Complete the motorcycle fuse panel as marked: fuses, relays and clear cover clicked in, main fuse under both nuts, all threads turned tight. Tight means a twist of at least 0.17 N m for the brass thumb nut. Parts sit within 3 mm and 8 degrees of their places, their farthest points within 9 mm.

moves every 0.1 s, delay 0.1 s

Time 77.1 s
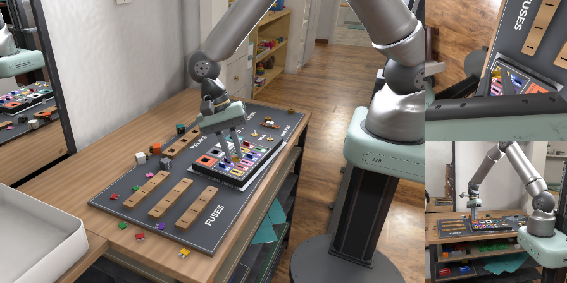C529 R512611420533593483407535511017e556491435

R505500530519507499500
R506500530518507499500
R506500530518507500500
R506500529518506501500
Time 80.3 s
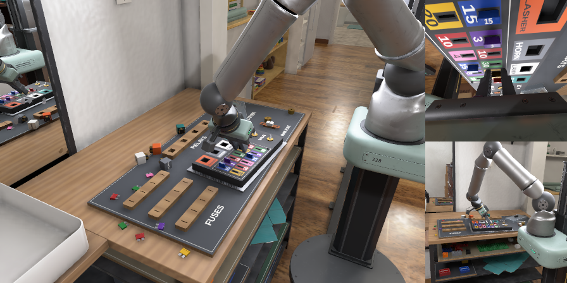C529 R518621447532583546416502554026e553501409

hold
hold
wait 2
R500493500497501502500
R500485499494501504500
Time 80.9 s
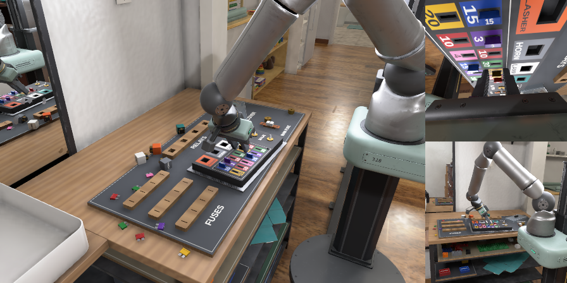C529 R518620447531584544416502555026e554499411

R498479494492500506500
R494479487490500507500e520476519
R490484477489501508500e516481516
R487491468489501508500e511488508
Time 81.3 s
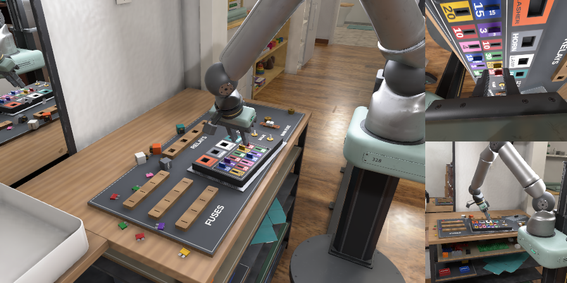C529 R516612443523592533417501555026e562489417

R484496459490500507500e506495502
R481499455490500507500
R480500453489501508500
R481500452489501507500
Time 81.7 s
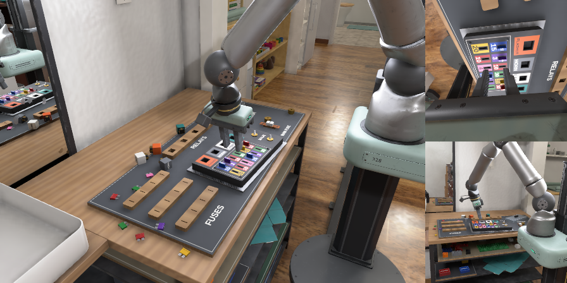C529 R509611425512598518417500555026e564488417

R480500452489501507500
R480501452489501508500
R481500452489501508500
R481500451489500508500e495504498
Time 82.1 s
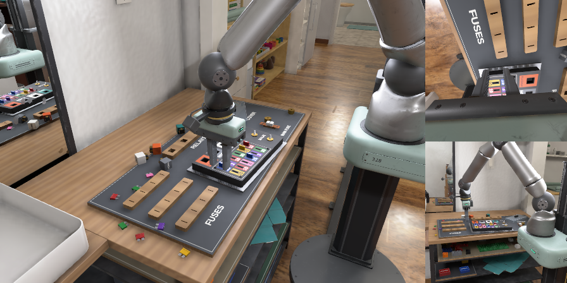C529 R500611403501600502418500557026e563489415

R480501452489500508500e493506499
R480501453489501508500e492508497
R481504452489501507500
R481508453489501507500
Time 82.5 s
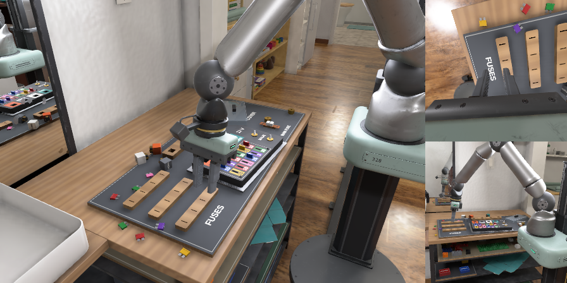C529 R491611381489598485418499558026e559493413

R482516458489501508500
R485521465489500508500
R489524475489500508500
R493525484489501507500
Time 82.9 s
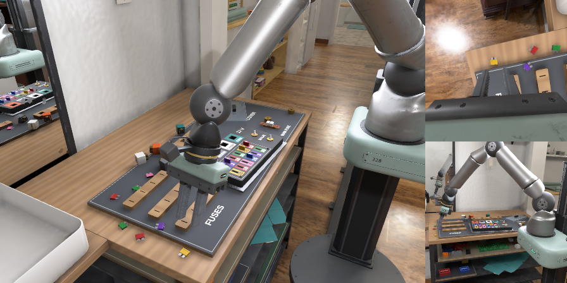C529 R483618364478593470419500558026e551501413

R497520493491501506500
R499513499494500504500
R500506501497500502500
hold
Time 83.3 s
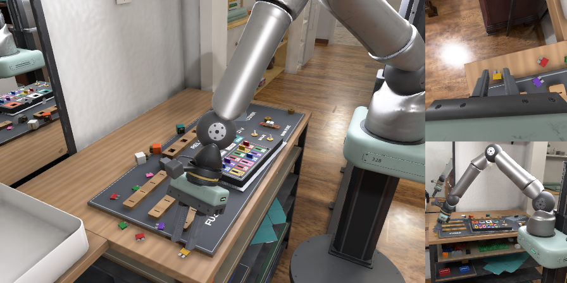C529 R482626361471587460419500559026e545506421

R501501500
hold
hold
R501505501
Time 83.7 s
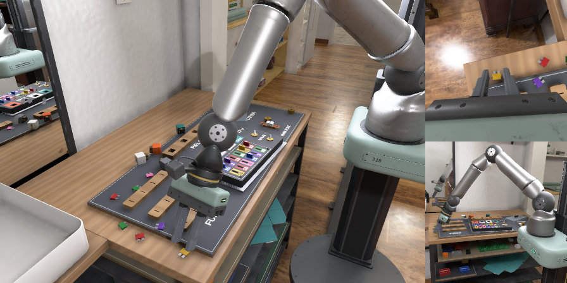C529 R482626361471587460419500559026e544506421

R501509501
R500511500
R500510500
R500509500
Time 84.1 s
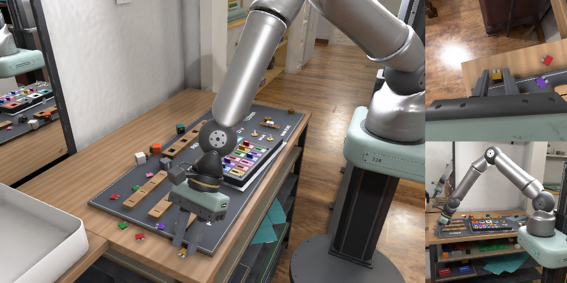C529 R482631361471587460419500559026e542509422

R500506500
hold
hold
R500502500500500500474
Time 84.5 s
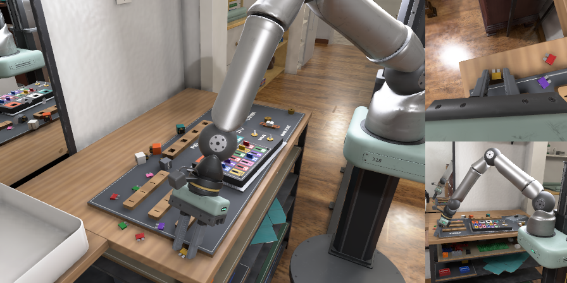C529 R482632361471587460419500559026e541510422

hold
hold
hold
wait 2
R500495500500502500500
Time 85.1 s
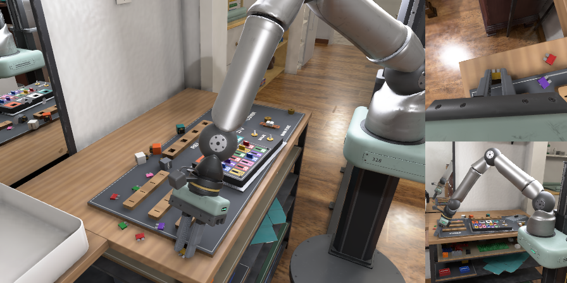C529 R482632361470587460419500559017e541510422

R501488501500505500500
R505482506501508500500
R510481514501509499500
R518487525500510499500
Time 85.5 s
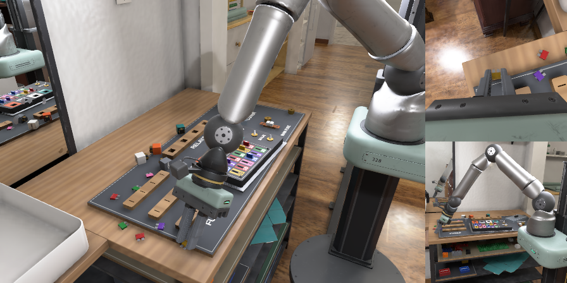C529 R486624366466587464427500569017e548502420

R524494535500510500500
R527498538500510500500
R526501537500510500500
R521506529500509500500e503494517
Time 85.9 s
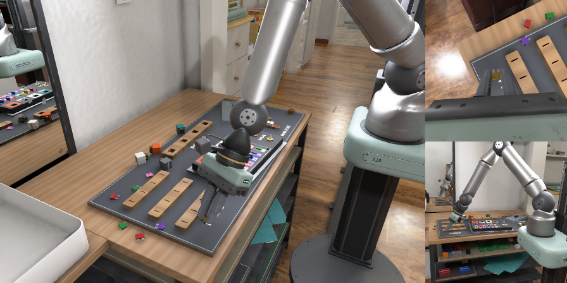C529 R496624380461587469438500578017e552495432

R514510519500509500500e499500506
R507512508500508500500e495505500
R502511503500505500500
R500509500500502500500
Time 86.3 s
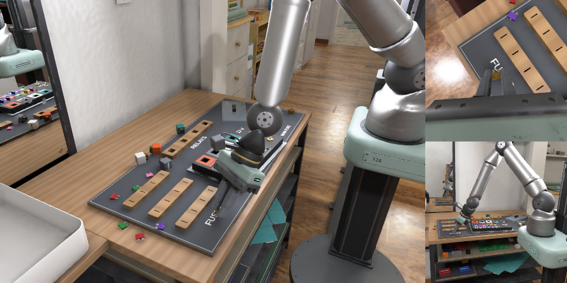C529 R500628385458587473447500585017e550497434

R499506499
R499502500
hold
hold
R500501500500500500510
